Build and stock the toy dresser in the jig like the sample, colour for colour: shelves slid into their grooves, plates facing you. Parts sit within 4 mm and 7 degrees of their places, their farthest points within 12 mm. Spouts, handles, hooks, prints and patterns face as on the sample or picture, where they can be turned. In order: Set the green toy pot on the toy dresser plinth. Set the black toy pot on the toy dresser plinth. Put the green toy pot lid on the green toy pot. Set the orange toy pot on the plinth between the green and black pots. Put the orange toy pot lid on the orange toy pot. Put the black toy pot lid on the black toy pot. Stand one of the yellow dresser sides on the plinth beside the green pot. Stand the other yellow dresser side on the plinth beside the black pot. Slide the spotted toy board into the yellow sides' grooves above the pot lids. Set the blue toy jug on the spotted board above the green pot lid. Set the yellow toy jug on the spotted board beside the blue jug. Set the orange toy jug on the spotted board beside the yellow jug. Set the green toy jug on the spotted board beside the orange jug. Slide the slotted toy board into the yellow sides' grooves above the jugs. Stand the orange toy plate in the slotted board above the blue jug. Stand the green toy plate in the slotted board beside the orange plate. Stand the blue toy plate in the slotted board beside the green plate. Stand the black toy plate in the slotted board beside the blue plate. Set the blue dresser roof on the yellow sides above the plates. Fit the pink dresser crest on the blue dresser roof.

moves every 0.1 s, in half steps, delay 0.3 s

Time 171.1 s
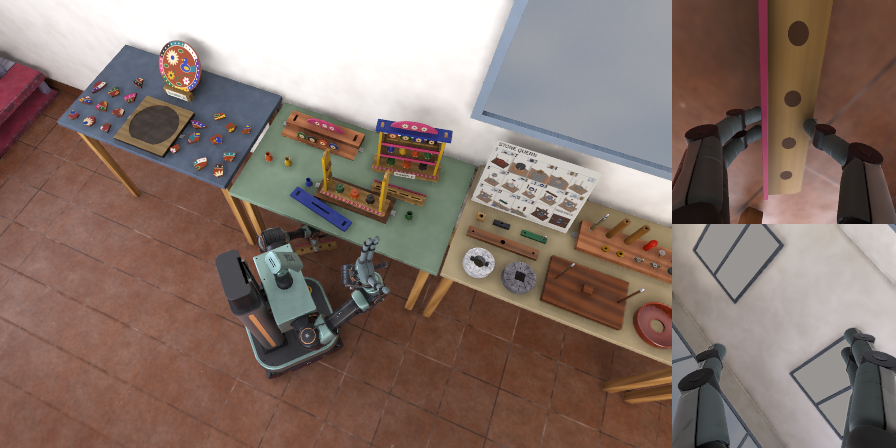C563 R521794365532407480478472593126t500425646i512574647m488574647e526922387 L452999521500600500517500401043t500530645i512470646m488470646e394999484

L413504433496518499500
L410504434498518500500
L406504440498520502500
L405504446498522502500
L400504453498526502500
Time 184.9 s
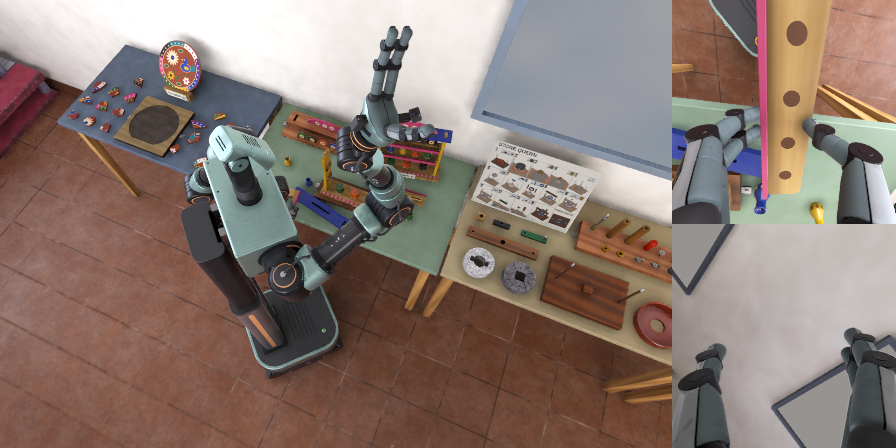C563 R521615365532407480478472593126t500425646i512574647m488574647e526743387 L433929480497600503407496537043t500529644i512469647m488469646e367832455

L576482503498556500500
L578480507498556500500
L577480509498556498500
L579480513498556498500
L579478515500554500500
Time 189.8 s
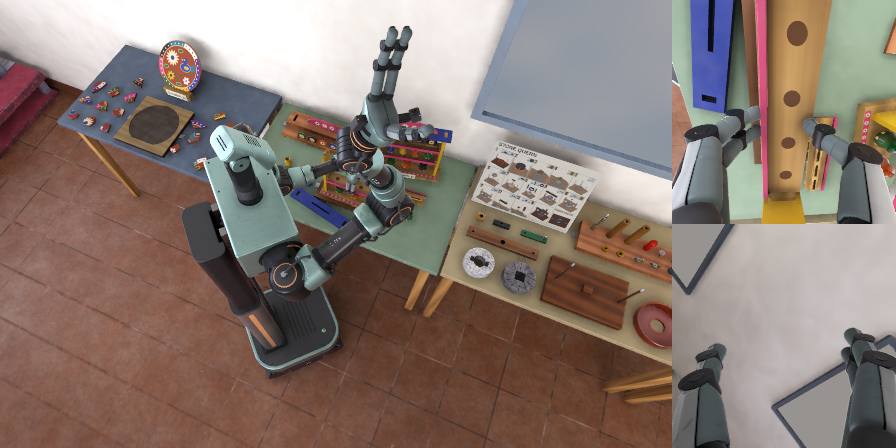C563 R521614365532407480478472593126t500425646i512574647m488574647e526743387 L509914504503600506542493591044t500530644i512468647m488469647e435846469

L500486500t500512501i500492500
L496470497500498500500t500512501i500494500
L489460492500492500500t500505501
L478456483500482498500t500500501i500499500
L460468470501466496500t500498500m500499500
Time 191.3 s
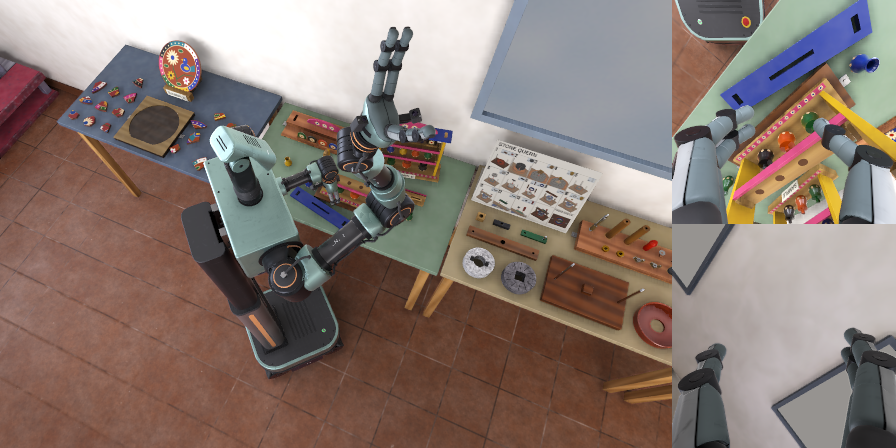C563 R522615364532407480478472593126t500425646i512574647m488574647e526743387 L482908491503600509463492593065t500542645i512459647m488459646e408849456

L426526548496444497500
L430526550496444497500
L432524553496444497500
L444522554496444497500
L457522558496444499500
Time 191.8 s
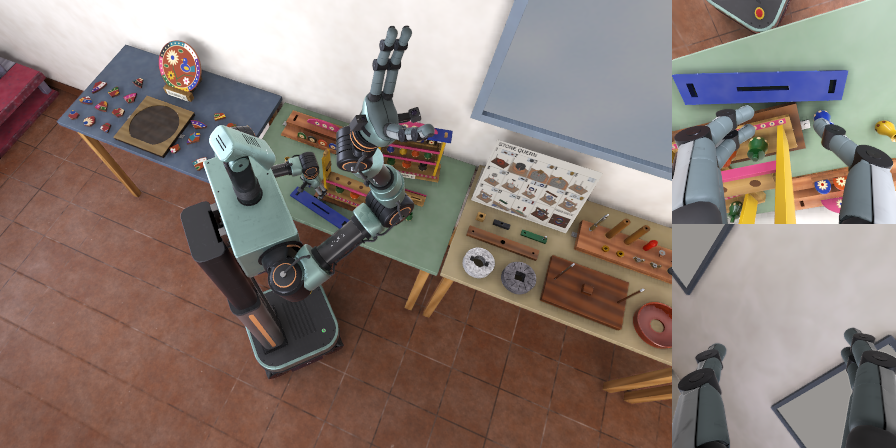C563 R521614365532407480478472593126t500425646i512574647m488574647e526743387 L462915501502600508422496562065t500542645i512459647m488459646e389843470

L481520558496444499500
L500520557494446499500
L515522551494450497500
L522524544494458497500
L517526525496474499500
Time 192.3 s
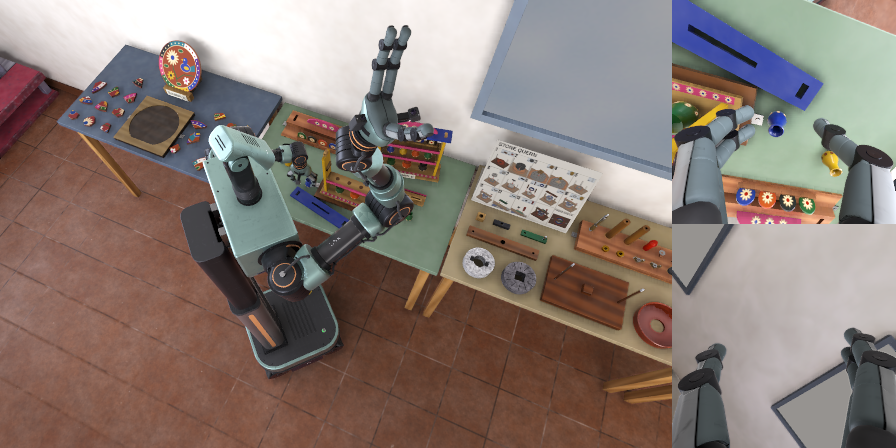C563 R521614365532407480478472593126t500425646i512574647m488574647e526743387 L452921517500600504401499515065t500542645i512459647m488459646e382835486

L509524509498488500500
L502514500
hold
hold
hold
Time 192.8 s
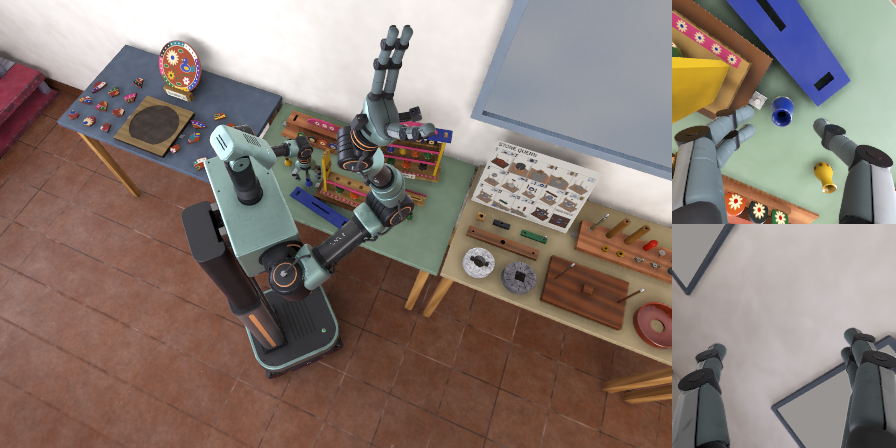C563 R522614365532407480478472593126t500425646i512574647m488574647e526743387 L456928525500600499401500488065t500542645i512459647m488459646e391837490

hold
hold
L500508498t500495500i500505500m500505500
L500522500
L500538500t500495500i500505500m500505500
L500546498502498500500t500495500i500505500m500505500
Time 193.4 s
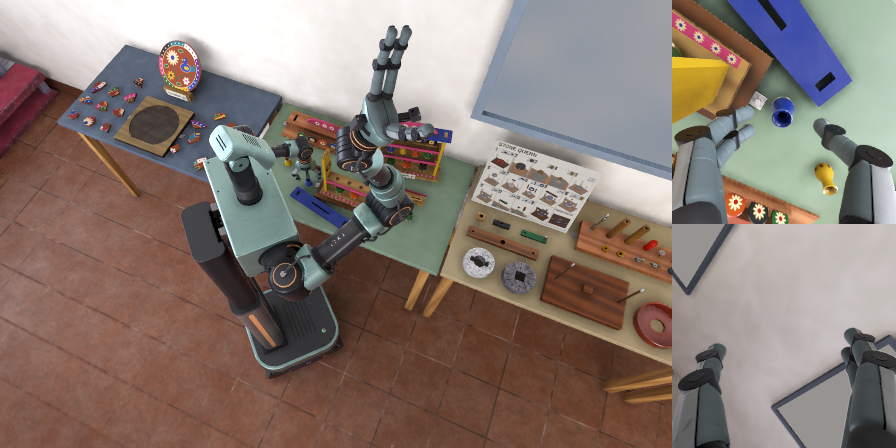C563 R521614365532407480478472593126t500425646i512574647m488574647e526743387 L456929525500600500401500488065t500542645i512459647m488459646e392837490

L501538496t500495500i500505500m500505500
L500522498t500494499i500505499
L498510500t500498500i500503500
Lt500493499i500506499m500506499
Lt500501500i500500501m500501500
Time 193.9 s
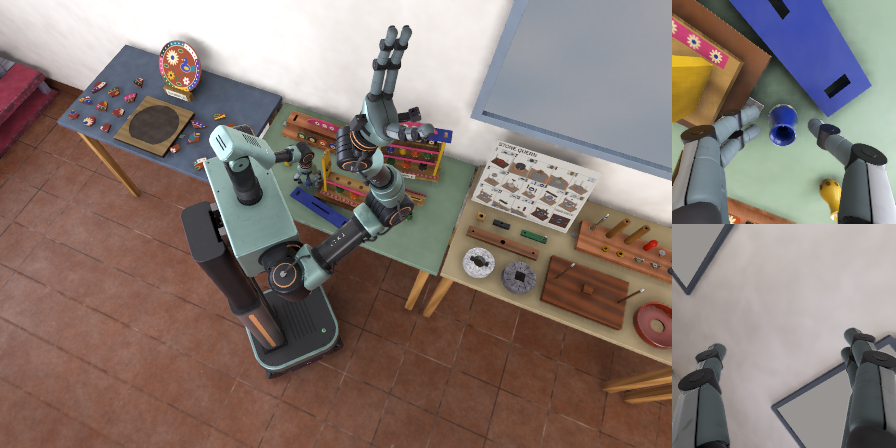C563 R521614365532407480478472593126t500425646i512574647m488574647e526743387 L456938525500600500401500487052t500535645i512466647m488466647e398841487

Li500499500
Lt500497501i500503501m500503501
L498498498t500496501i500505500m500505500
L498500498
Lt500495500i500506500m500505500
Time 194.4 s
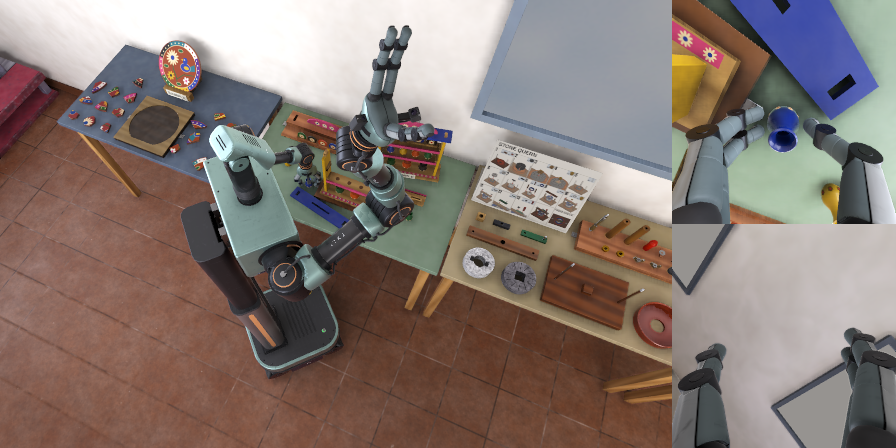C563 R521614365532407480478472593126t500425646i512574647m488574647e526743387 L456940525500600500401500487044t500531645i512470647m488470646e399841486

Lt500494500i500505500m500505500
Li500505500m500505500
Lt500495500i500505500m500505500
Lt500498499i500502499m500501499
L498496498t500493498i500505499m500504499
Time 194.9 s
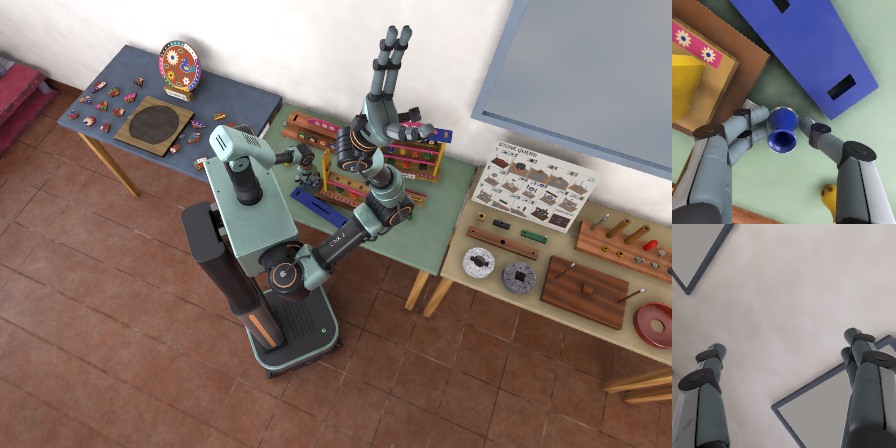C563 R521614365532407480478472593126t500425646i512574647m488574647e526743387 L456940525500600500401500487033t500526646i512475647m488475647e399841486

L498486498t500489496i500508497m500507498
L499474496t500488496i500509497m500508498
L495460479500494500500t500488496i500510497m500509497
L490452458502488500500
L491450434502482500500
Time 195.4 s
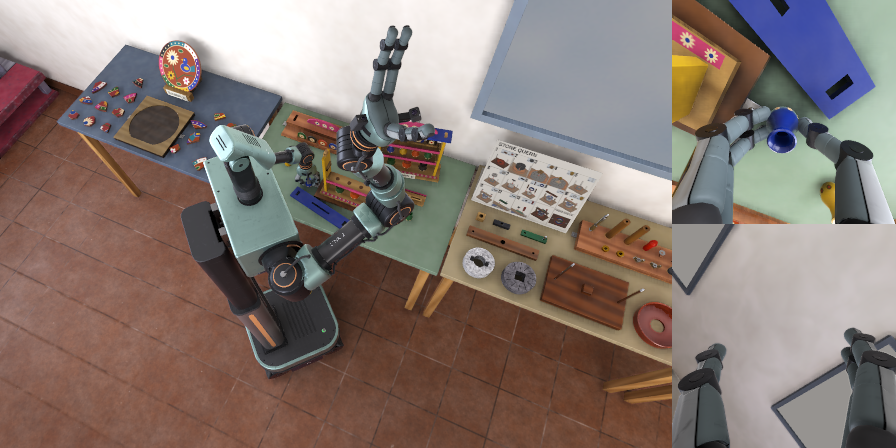C563 R521614365532407480478472593126t500425646i512574647m488574647e526743387 L456938525500600500401500487028t500523645i512478647m488478647e398841486

L496452415502476500500m500508498
L511452409502472498500
L527448413503470496500
L545446428500468498500
L561446440498466498500
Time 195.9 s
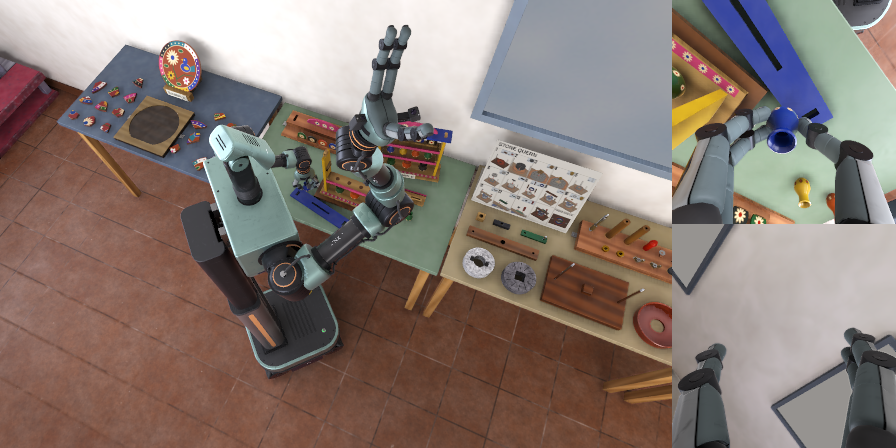C563 R521614365532407480478472593126t500425646i512574647m488574647e526743387 L455926510500600502404500472027t500522645i512478647m488478646e387839481

L574446460498464498500
L584446478500462498500
L584450504500460500500
L581454526500458502500
L569464552498456502500
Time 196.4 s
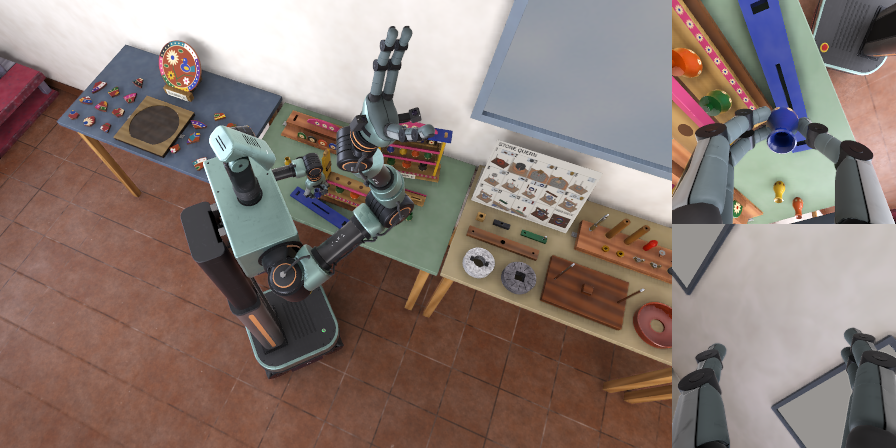C563 R521614365532407480478472593126t500425646i512574647m488574647e526743387 L470912494501600503418503443027t500522645i512478647m488478646e393845467

L556474571498454500500
L534490574498460500500
L517502563496468497500
L504512539498480498500
L501516520500490498500
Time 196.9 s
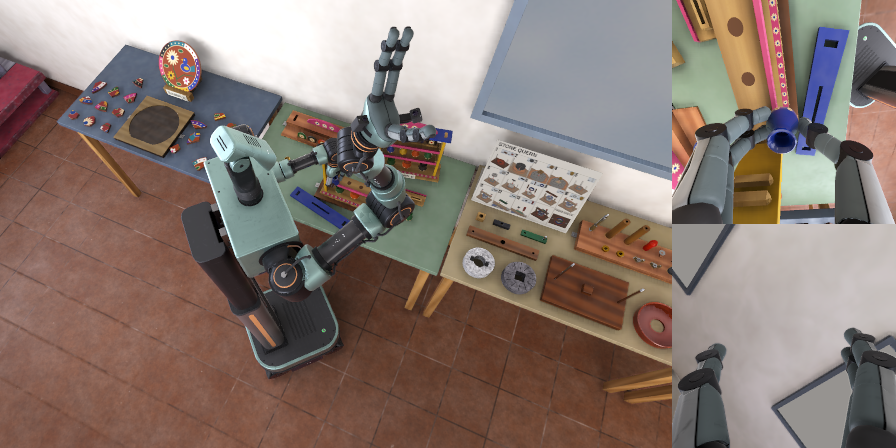C563 R522615365532407480478472593126t500425646i512574647m488574647e526743387 L489903506499600502446501416027t500522645i512478647m488478646e414847474

L497510504500496500500
L498502500
hold
hold
L498508500502502498500
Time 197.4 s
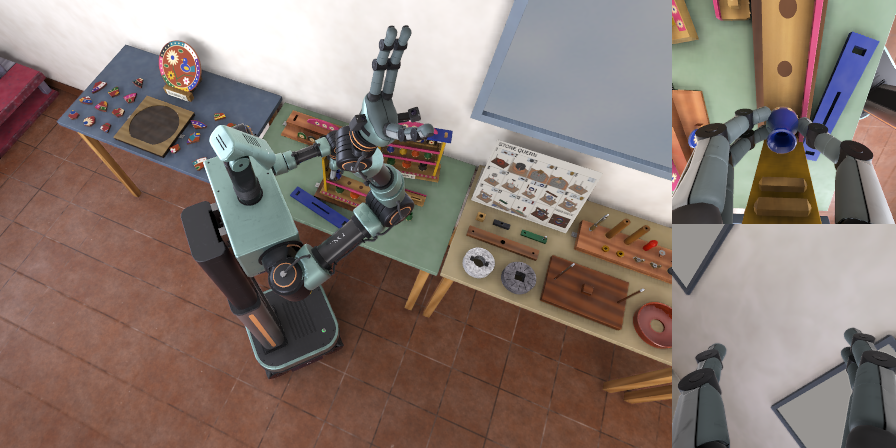C563 R521614365532407480478472593126t500425646i512574647m488574647e526743387 L491906514500600500458500409027t500522645i512478647m488478646e418845482

L498516498
L499516496
L498512498
hold
L500500498
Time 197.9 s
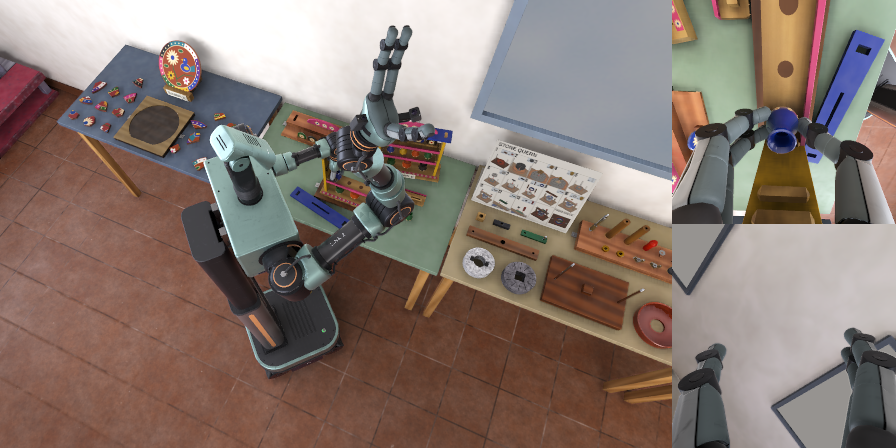C563 R521614365532407480478472593126t500425646i512574647m488574647e526743387 L491908514500600501458501409027t500522645i512478647m488478646e418845481

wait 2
L498500500t500492497i500507498m500506498
Lt500497499i500502499m500502499
Lt500501500i500499500m500499500
L498498498t500502500i500498500m500498500
L498486498t500504500i500497500m500497500
L498468498t500504500i500496500m500496500
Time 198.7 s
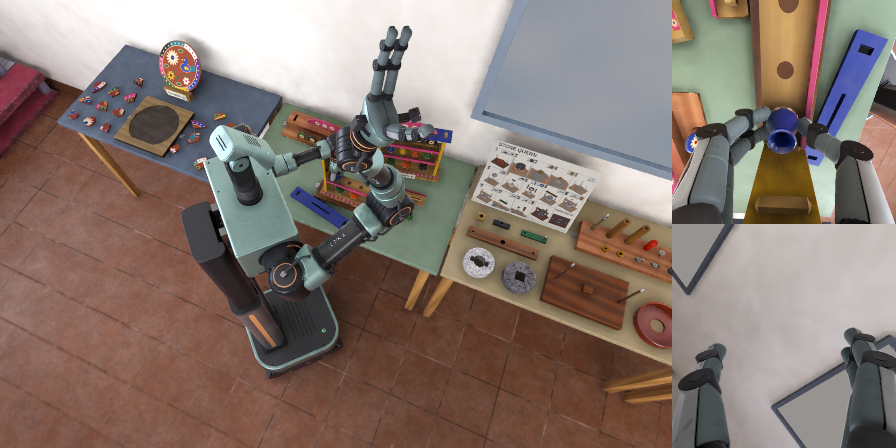C563 R521614365532407480478472593126t500425646i512574647m488574647e526743387 L491910514500600501458501409027t500523645i512478647m488478646e418845481

L499450496t500512500i500488500m500488500
L499442490t500513500i500487500m500487500
L495448465500502498500t500511500
L487464437m500494500
L470478417501498496500
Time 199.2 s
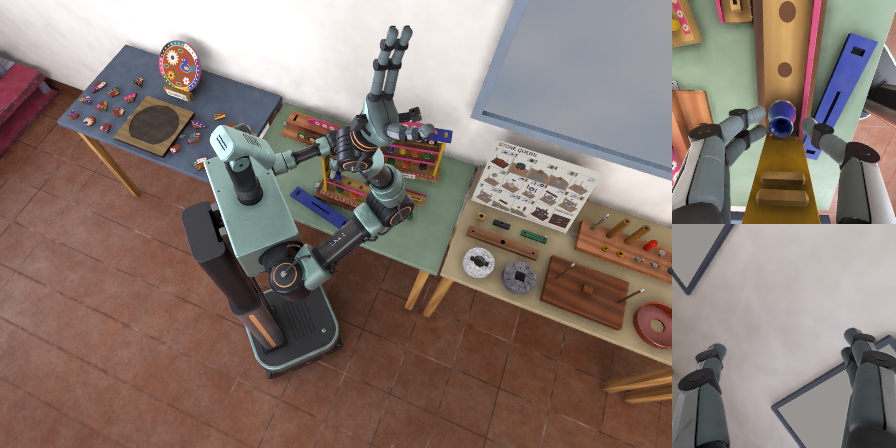C563 R521614365532407480478472593126t500425646i512574647m488574647e526743387 L491903514501600501458501409044t500531645i512469647m488470647e417845482

L451490408501492496500
L426510425501488496500
L412528453500486498500
L404540490502484500500
L404544524502482500500
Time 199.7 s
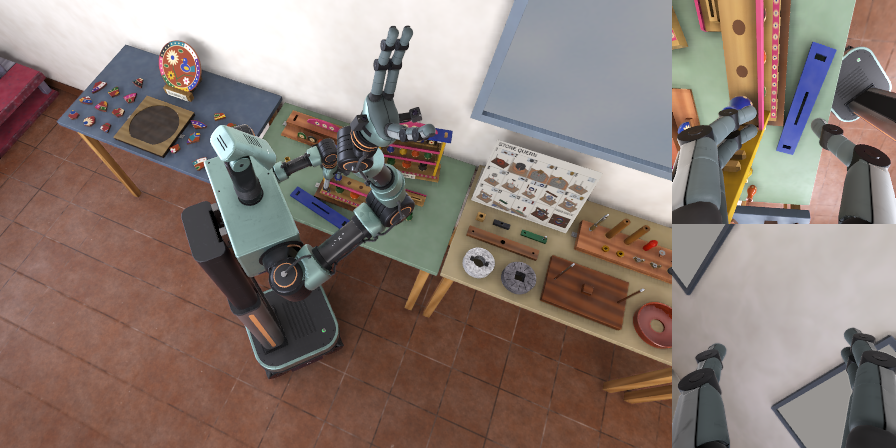C563 R522614365532407480478472593126t500425646i512574647m488574647e526743387 L483896496504600502460503408060t500539645i512462647m488462647e408847470

L416542552502480502500
L423540572501480504500
L438534582499482504500
L443530587499482504500
L449528590499482504500
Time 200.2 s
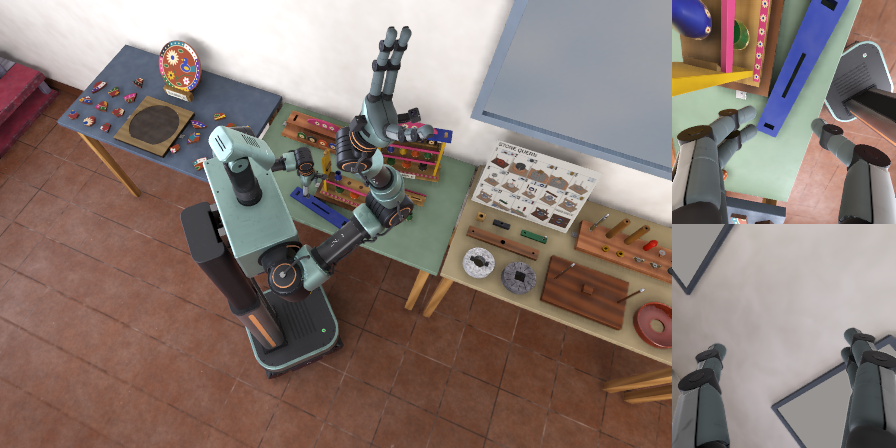C563 R521614365532407480478472593126t500425646i512574647m488574647e526743387 L459907500502600504476505403060t500539645i512462647m488462647e383840474

L450530594499480506500
L453530598499480504500
L456528597497482504500
L455528599498484502500
L458526595498484498500
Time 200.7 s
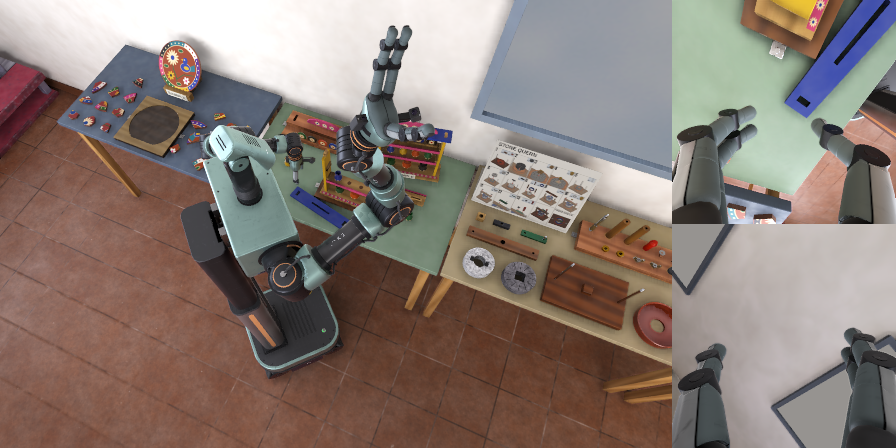C563 R521614365532407480478472593126t500425646i512574647m488574647e526743387 L445916524497600503493503400060t500539645i512462647m488462647e378826496

L457526589499484496500
L460526579501484494500
L473526549503490494500
L485522522502494498500
L493514505
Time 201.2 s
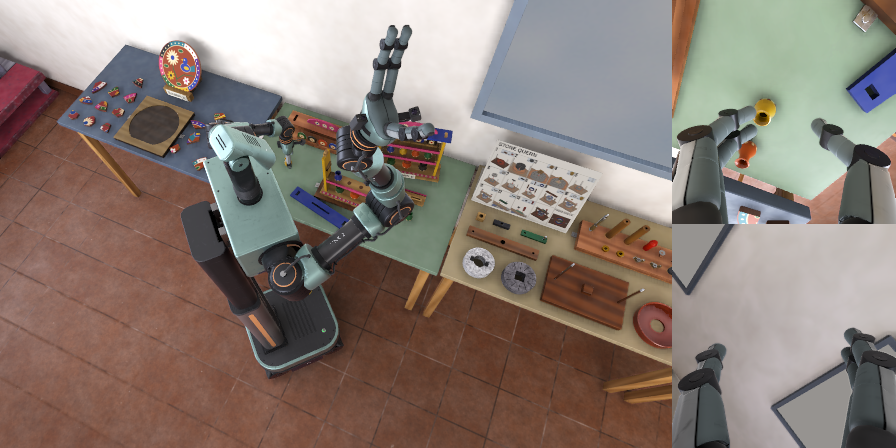C563 R521614365532407480478472593126t500425646i512574647m488574647e526743387 L433924550498600500509500400060t500539645i512462647m488462647e383822505

L498502500
hold
hold
hold
hold
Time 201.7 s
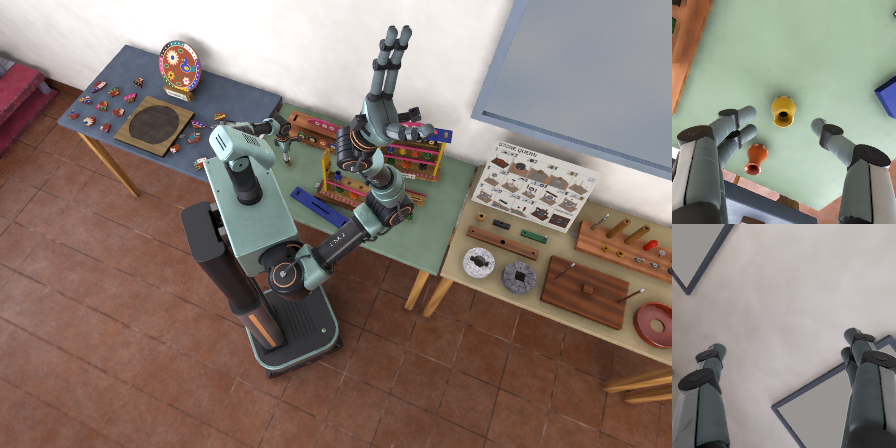C563 R521614365532407480478472593126t500425646i512574647m488574647e526743387 L430929555499600500513500401060t500539645i512462647m488462647e388825506

L498508498500500498500t500495500i500505500m500505500
L498520498498500498500
L498538498t500495500i500505500m500505500
L498548498t500495500i500505500m500505500
L501540496t500495500i500505500m500505500
L500524498t500495500i500505500m500505500
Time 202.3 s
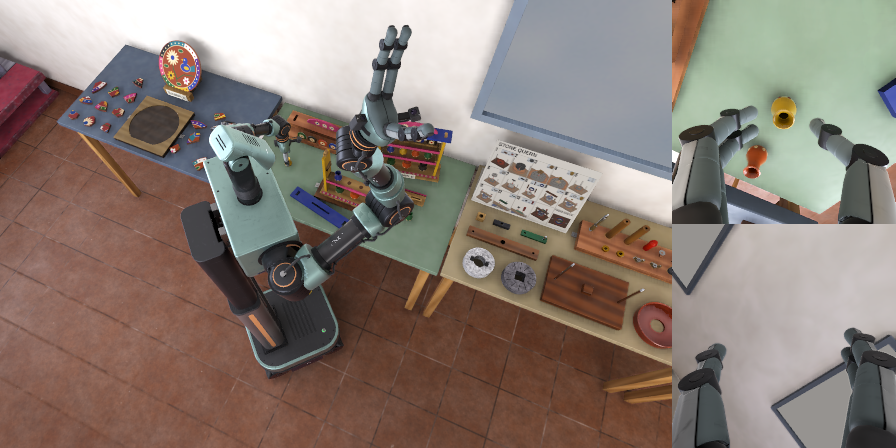C563 R521614365532407480478472593126t500425646i512574647m488574647e526743387 L430931555500600500513500401055t500536645i512464647m488465647e389826505

L498510498t500495500i500505500m500505500
Lt500495500i500505500m500505500
Lt500495500i500505500m500505500
Lt500495500i500505500m500505500
Lt500495500i500505500m500505500
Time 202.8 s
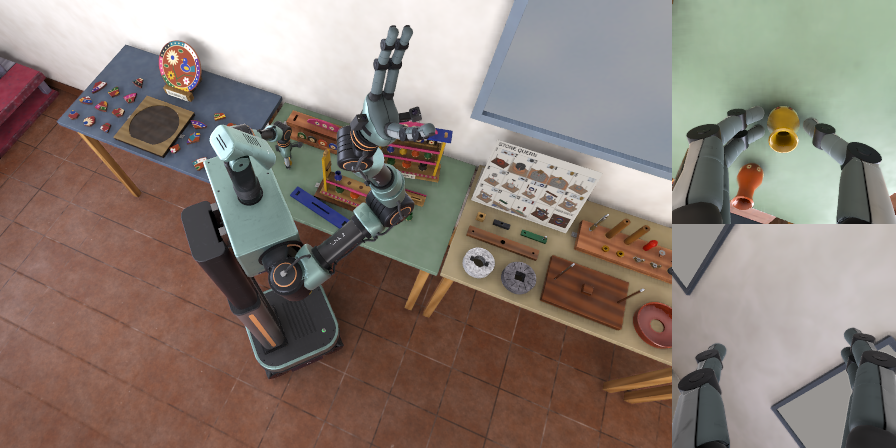C563 R522614365532407480478472593126t500425646i512574647m488574647e526743387 L430940555500600499513499401041t500530645i512471647m488471647e398831503

Lt500495500i500505500m500505500
Lt500501500i500501500m500505500
L498496498t500498499i500502499m500501499
L498486498t500493498i500505498m500504499
L502472498t500488497i500508498m500505498
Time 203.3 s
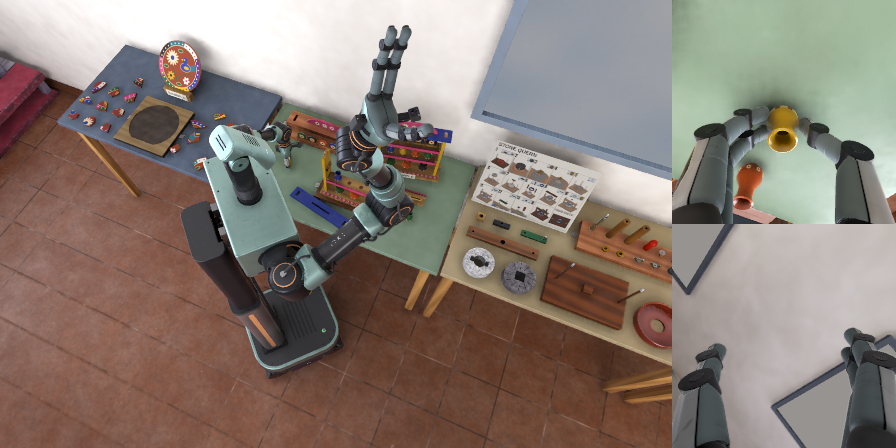C563 R521614365532407480478472593126t500425646i512574647m488574647e526743387 L430940555500600500513500401029t500524646i512476647m488478647e398831503

L521458497500502500500t500491497i500506498
L543452494498506500500i500507498
L570450494498508502500
L588452491498510502500
L596454490498512500500
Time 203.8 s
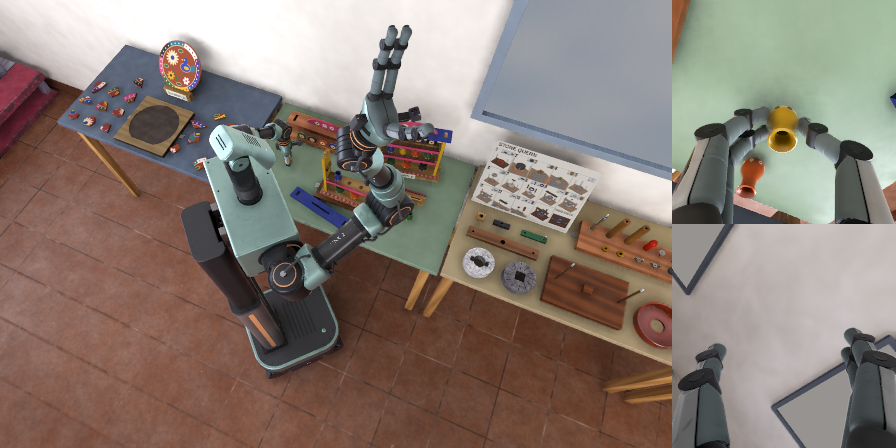C563 R521614365532407480478472593126t500425646i512574647m488574647e526743387 L432935555500600500513500401027t500522645i512477647m488479646e394829504

L595456487498512500500t500492498m500506498
L597456486498512500500i500508498
L596458482498512500500
L596456478500512498500t500491497
L593458473500512498500
